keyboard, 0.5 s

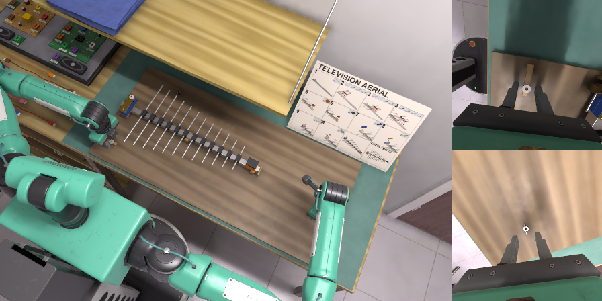R 363 1266 317, -1 100 -1, 64 1 77, 34. L -386 1315 600, 1 100 1, 45 -1 89, 34. Base. Camera 1343, 4 92 40, 100 -4 0

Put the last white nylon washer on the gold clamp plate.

L> f1 x21
